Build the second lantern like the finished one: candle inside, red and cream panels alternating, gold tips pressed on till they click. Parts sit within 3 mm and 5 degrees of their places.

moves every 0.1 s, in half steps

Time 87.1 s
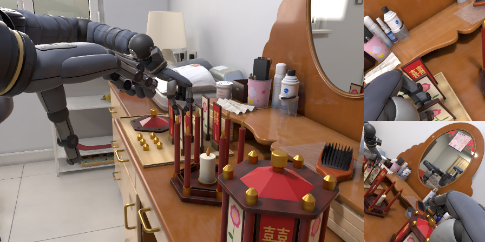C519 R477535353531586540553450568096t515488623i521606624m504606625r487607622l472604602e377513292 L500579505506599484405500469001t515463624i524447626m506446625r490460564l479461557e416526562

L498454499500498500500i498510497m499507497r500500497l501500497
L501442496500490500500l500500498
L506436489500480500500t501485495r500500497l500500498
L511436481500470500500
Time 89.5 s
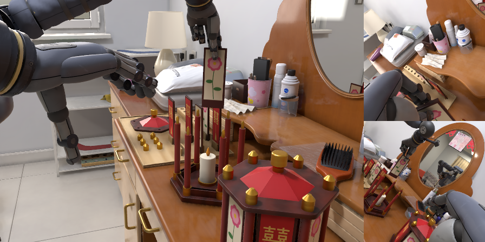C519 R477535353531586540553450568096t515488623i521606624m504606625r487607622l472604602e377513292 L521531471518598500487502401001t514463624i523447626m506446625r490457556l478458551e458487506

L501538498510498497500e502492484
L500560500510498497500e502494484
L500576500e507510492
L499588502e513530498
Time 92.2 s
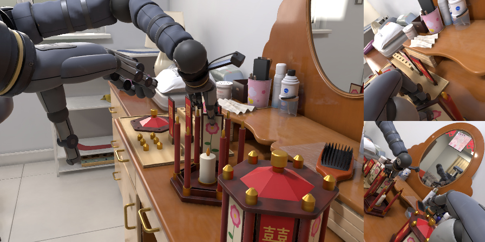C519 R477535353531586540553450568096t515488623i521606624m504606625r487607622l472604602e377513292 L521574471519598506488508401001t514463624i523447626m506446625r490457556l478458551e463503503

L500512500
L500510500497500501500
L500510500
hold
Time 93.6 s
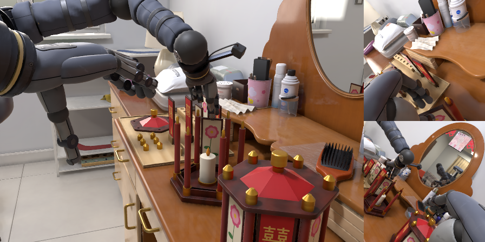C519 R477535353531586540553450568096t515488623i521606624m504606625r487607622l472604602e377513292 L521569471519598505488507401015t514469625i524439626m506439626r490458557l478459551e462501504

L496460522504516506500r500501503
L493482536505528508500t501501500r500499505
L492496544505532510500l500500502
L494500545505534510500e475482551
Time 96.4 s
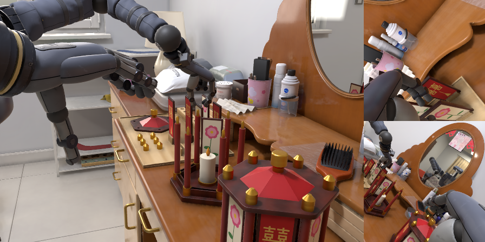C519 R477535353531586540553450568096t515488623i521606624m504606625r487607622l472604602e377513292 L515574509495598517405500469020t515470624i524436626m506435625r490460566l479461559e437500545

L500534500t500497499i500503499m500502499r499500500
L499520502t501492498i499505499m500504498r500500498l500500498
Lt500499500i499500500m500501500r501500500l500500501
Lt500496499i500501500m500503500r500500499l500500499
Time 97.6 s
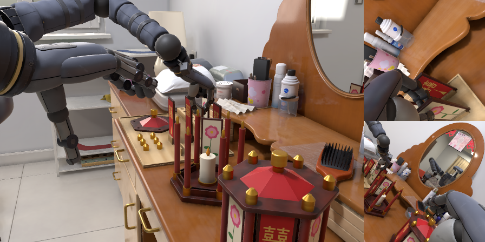C519 R477535353531586540553450568096t515488623i521606624m504606625r487607622l472604602e377513292 L515579509495598517405500469006t515464624i523443625m506443625r490460566l478461560e438502545

Lm500505500
Lt500501500m500501500
Lt501494497i499503498m500502498l501500499
Lt501487495i499505497m500504497r500500497l501500497
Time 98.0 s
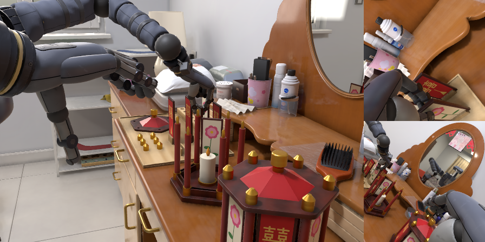C519 R477535353531586540553450568096t515488623i521606624m504606625r487607622l472604602e377513292 L515579509495598517405500469003t515464624i524446626m506445625r490460566l479461559e438502545

Lt502483494i499506497m499506497
L500498500i499507497r500500497l501500497
L500492500t501486495r500500497l501499497
L500474500
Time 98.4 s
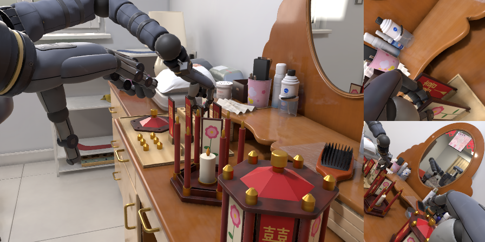C519 R477535353531586540553450568096t515488623i521606624m504606625r487607622l472604602e377513292 L515579509495598517405500469001t515462624i524445625m506445625r490460562l479461555e438502545

L498456499r500500497l500500498
L499436497500506500500r500499497l500500498
L500422494498514499500
L504410482498524499500
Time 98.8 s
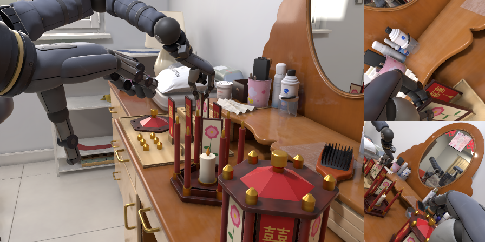C519 R477535353531586540553450568096t515488623i521606624m504606625r487607622l472604602e377513292 L515566508496599517404501473001t515462624i524446625m506445625r490459558l479460553e435498547

L507402469500532500500t502486495r500499498l500499499e483464500
L511404451501534498500e493460489
L515412435499534497500e505464481
L518424421499536497500r499499499l500499499e517470472
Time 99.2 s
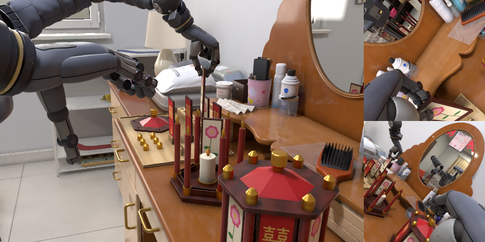C519 R477535353531586540553450568096t515488623i521606624m504606625r487607622l472604602e377513292 L517546498501599517400502497001t515462624i524446625m506445625r490459557l479459552e433490545

L521436414499536497500e524474464
L522450406499534497500e533480457
L523456402499534497500e537482452
L524462398499536497500
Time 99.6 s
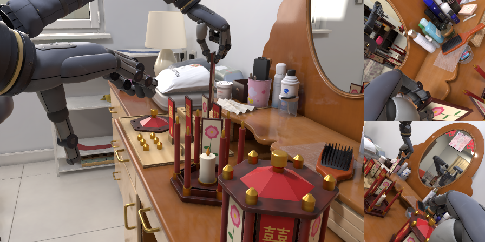C519 R477535353531586540553450568096t515488623i521606624m504606625r487607622l472604602e377513292 L521535481506599516402503520001t515462624i524446625m506445625r490458556l478458551e439485536

L524468398499536497500
L524472398499534497500
L524472398499534497500e540498438
L524482400499534497500e538502437
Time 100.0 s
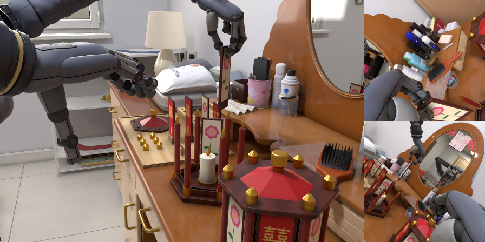C519 R477535353531586540553450568096t515488623i521606624m504606625r487607622l472604602e377513292 L527528456512599512412505548001t515462624i524446625m506445625r490458556l478458551e448484524

L522496406499532497500e536510441
L515514435499522497500
L508528473
L501522496498502499500
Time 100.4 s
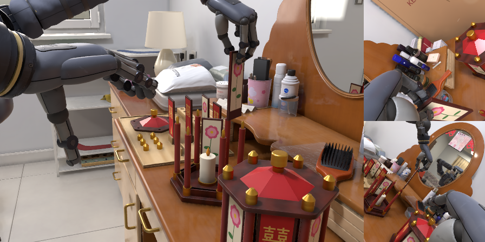C519 R477535353531586540553450568096t515488623i521606624m504606625r487607622l472604602e377513292 L531530442515598510421506561001t515462624i524446625m506445625r490458556l478458551e454487515

L499510502
hold
hold
L500510500504504499500
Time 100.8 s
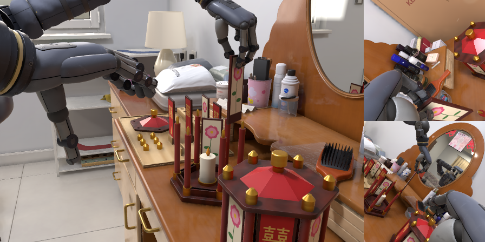C519 R477535353531586540553450568096t515488623i521606624m504606625r487607622l472604602e377513292 L531531442515598509421506562001t515462624i524446625m506445625r490458556l478458551e455488515

L500524500509508499500i498508497m500507496r500499499
L500544500506506500500
L500560500
L499572502e507522505
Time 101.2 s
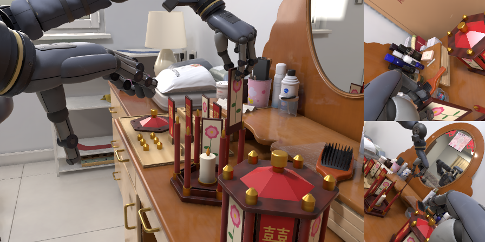C519 R477535353531586540553450568096t515488623i521606624m504606625r487607622l472604602e377513292 L531538442516598513424504565001t515462624i524446625m506445625r490457556l478458551e456491515

L499576502
L500576500
L500578500
L500576500
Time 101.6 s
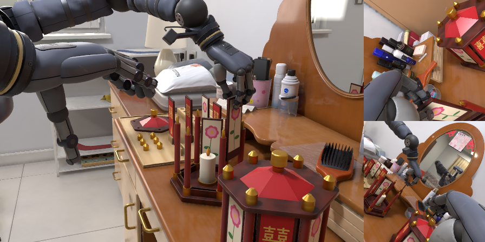C519 R477535353531586540553450568096t515488623i521606624m504606625r487607622l472604602e377513292 L531556442515598513424504565001t515462624i524446625m506445625r490457556l478458551e458498516

L500572500e510530497
L499558502e508522495
L500538500
L500518500
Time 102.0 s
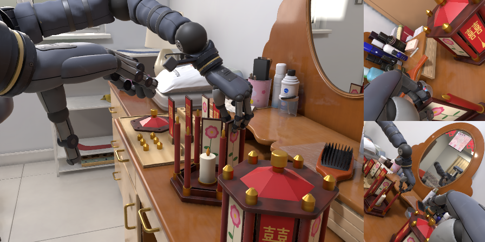C519 R477535353531586540553450568096t515488623i521606624m504606625r487607622l472604602e377513292 L531569442515598513424504565001t515462624i524446625m506445625r490457556l478458551e459503515

L500506500
hold
hold
L496502501500502500500
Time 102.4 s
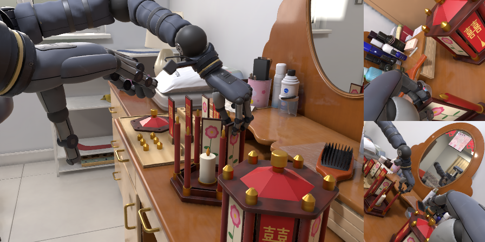C519 R477535353531586540553450568096t515488623i521606624m504606625r487607622l472604602e377513292 L531570442516598513424504565001t515462624i524446625m506445625r490457556l478458551e460504515

L494506500
L494510498
L498512499
L500512500
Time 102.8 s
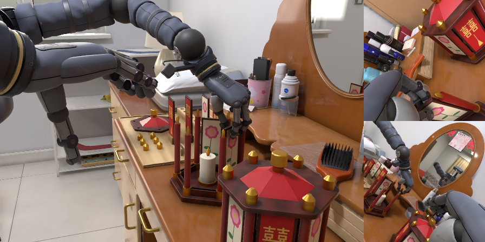C519 R477535353531586540553450568096t515488623i521606624m504606625r487607622l472604602e377513292 L530572442516598513424504565001t515462624i524446625m506445625r490457556l478458551e460505515

L500512500
hold
hold
L500500500
hold
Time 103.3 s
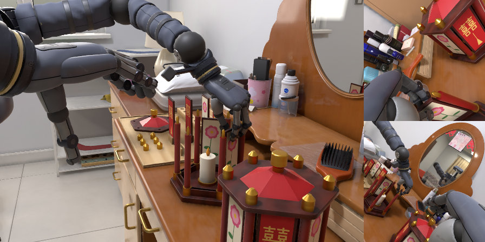C519 R477535353531586540553450568096t515488623i521606624m504606625r487607622l472604602e377513292 L530573442516598513424504565001t515462624i524446625m506445625r490457556l478458551e460506515

hold
hold
L499504502
L501510503499500502500
L502512501
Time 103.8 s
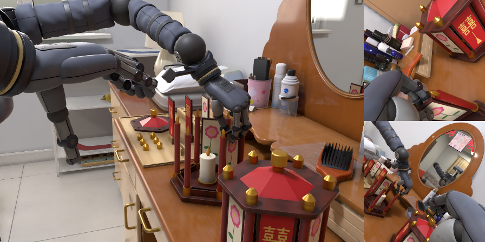C519 R477535353531586540553450568096t515488623i521606624m504606625r487607622l472604602e377513292 L530574442515598512424503565001t515462624i524446625m506445625r490457556l478458551e460506515

L502510501499500502500
L502510501
L502510501499498502500
L502506501
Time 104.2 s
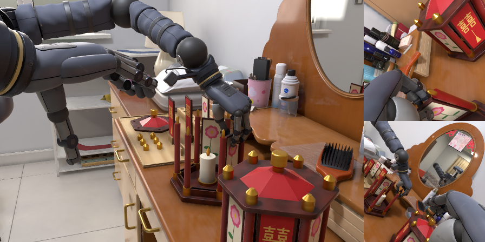C519 R477535353531586540553450568096t515488623i521606624m504606625r487607622l472604602e377513292 L531577442514598512424503565001t515462624i524446625m506445625r490457556l478458551e460508515

hold
hold
L498498499t502487495m500505497
L500496500t501494498i499503499m500502499
L500494500t500501500i500499500m499500500
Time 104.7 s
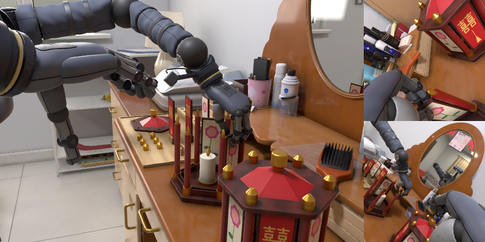C519 R477535353531586540553450568096t515488623i521606624m504606625r487607622l472604602e377513292 L531577442514598512424503565002t515462624i524446625m506445625r490457556l478458551e461508515

L500492500t500502500i500498500m500499500
L500474500t500503500i500497500m500497500
L499452502t500503500i500496500m500496500e492468504
L499438504t500508500i500491500m500491500r500501502l500501501
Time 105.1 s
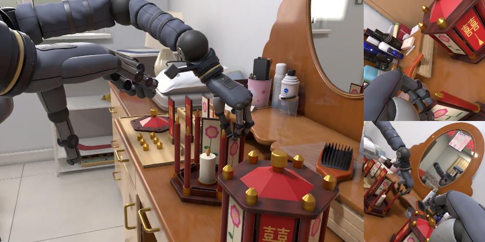C519 R477535353531586540553450568096t515488623i521606624m504606625r487607622l472604602e377513292 L531571442514598512424503565008t515465624i524442625m506442625r490457556l478458551e460505515

L498436512500494500500i500492500r500502506l501502505
L498450540500482500500r500501504l500501504
L499468572501470503500r500502504l500501503
L499488589501464503500r500501505l500500502e474482542
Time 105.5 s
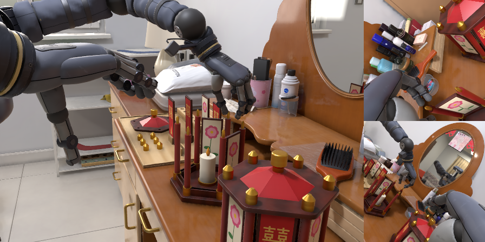C519 R477535353531586540553450568096t515488623i521606624m504606625r487607622l472604602e377513292 L530561450512598514417502555022t515472624i524434625m506434625r490459561l478460555e456499520

L500498594500464500500e474486542
L498504593500464500500l501500502e475492540
L496508592499462502500r500500502e476496538
L499508591499462502500l500500502e477498534
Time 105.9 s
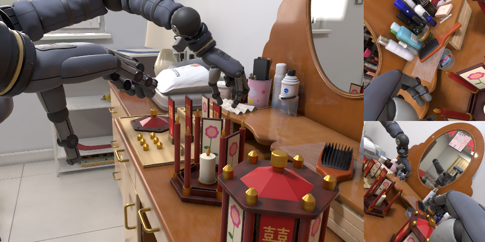C519 R477535353531586540553450568096t515488623i521606624m504606625r487607622l472604602e377513292 L530561470507599516405502530023t515472624i524434625m506434625r490460565l479460557e451497529

L498508593501464503500e478500532
L498508593502464501500l500500501e478504530
L498508593502462501500e477500528
L499508591499462502500
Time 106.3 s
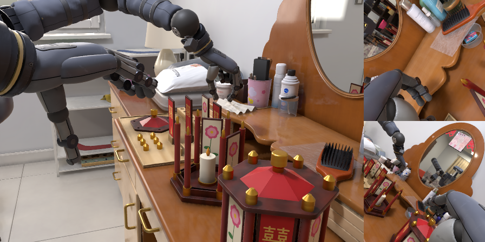C519 R477535353531586540553450568096t515488623i521606624m504606625r487607622l472604602e377513292 L530563488502599517400501506023t515472624i524434625m506434625r490460566l478460559e446497536

L499510591499464502500l501501501
L497518590502464501500
L498526582502466501500e488510517
L500532558500474500500e497512508
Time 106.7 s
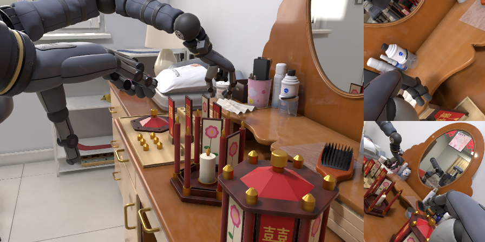C519 R477535353531586540553450568096t515488623i521606624m504606625r487607622l472604602e377513292 L529566509496599517403500476023t515472624i524434625m506434625r490460566l479461560e442499541

L501532532500484500500e504514501
L500520513e502508501
L499506504502498501500
hold
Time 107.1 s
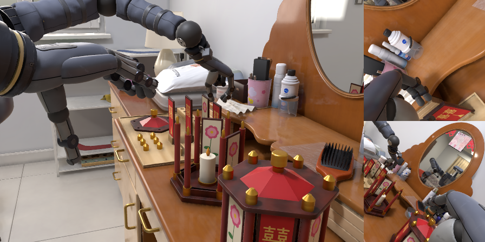C519 R477535353531586540553450568096t515488623i521606624m504606625r487607622l472604602e377513292 L529571514495598516405500469023t515472624i524434625m506434625r490460566l479461560e442501541

hold
L500518500t500497500i500504500m500503500
L500534500m500504500
L500540500t500497500i500504500
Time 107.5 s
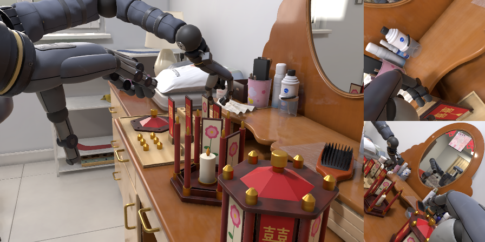C519 R477535353531586540553450568096t515488623i521606624m504606625r487607622l472604602e377513292 L529575514494598517405500469018t515470624i524437625m506437625r490460566l479461560e443503541

L500534500t500499500i499501500m501500500
L498522499t501494499i499503499m500502499r500499498l500499498
Lt500501500i500501500m500500501r500499500l500499500
Lt500496499i500503499m500503499r500500499l500500499
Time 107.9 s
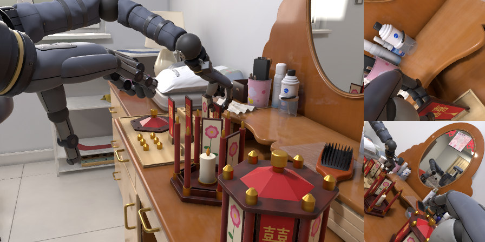C519 R477535353531586540553450568096t515488623i521606624m504606625r487607622l472604602e377513292 L529579514495598517405500469013t515467624i523440625m506438625r490459566l479460559e444505541

Lt499501501i500499501m500500501r500500501l500501501
Lt500497500i500501500m500501500r500500499l500501500
Lt500498501i500503501m500504501r500500501l500500501
Lt500497500i500505500
Lt500497501i500505500m500505500
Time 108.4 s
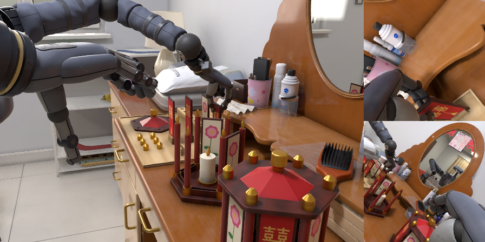C519 R477535353531586540553450568096t515488623i521606624m504606625r487607622l472604602e377513292 L529579514495598517405500469007t515464624i524443626m506442626r490460566l478461560e444505541

Lt500496501i500506500m500506500
Lt500498500i500506500m500506500
Lt500496498i500502499m500501499
Lt501489496i499504498m500502498r500500498l501500498
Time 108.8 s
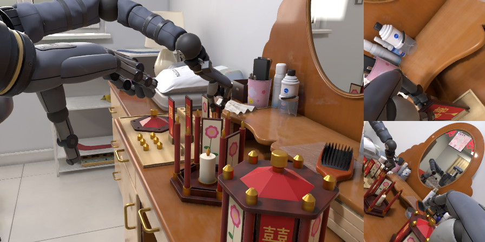C519 R477535353531586540553450568096t515488623i521606624m504606625r487607622l472604602e377513292 L529579514495598517405500469003t515465625i524447626m507447626r490460566l478461560e444505541

Lt502482494i498505497m499504497r500500497l501500497
Lt502483494i498508497m499506497r500500497
Lt501483494i498509496m499508496r500500497l501500497
L500496500r500500497
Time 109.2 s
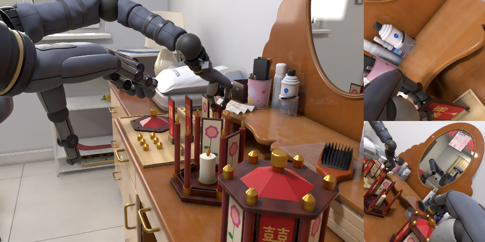C519 R477535353531586540553450568096t515488623i521606624m504606625r487607622l472604602e377513292 L529579514495598517405500469001t515462624i524446626m506446625r490460563l479461557e444505541

L500492500r500500497l500500498
L500474500t502484494r500500497l500500498
L500454500e494476500
L501434496r500499497l500499498e492466497
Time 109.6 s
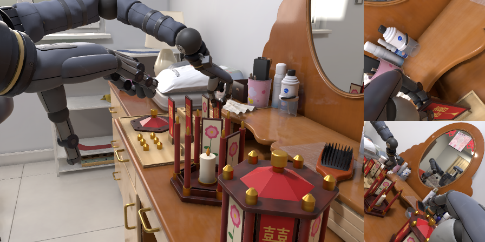C519 R477535353531586540553450568096t515488623i521606624m504606625r487607622l472604602e377513292 L529574514495598517405500469001t515462624i524446625m506446625r490460560l479461554e443502541

L500422489500498500500e493464495
L501410473e498460487
L505406457501498498500r499499498l500499499e504458476
L507408441501498498500e513458464
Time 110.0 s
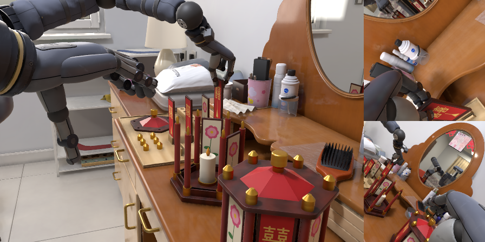C519 R477535353531586540553450568096t515488623i521606624m504606625r487607622l472604602e377513292 L529558510495598517405501468001t515462624i524446625m506446625r490459558l479460552e442494538

L507416428501498498500e521460454
L509424418501498498500r500498499l500499499e524460445
L510432414501498498500
L509438410501498498500
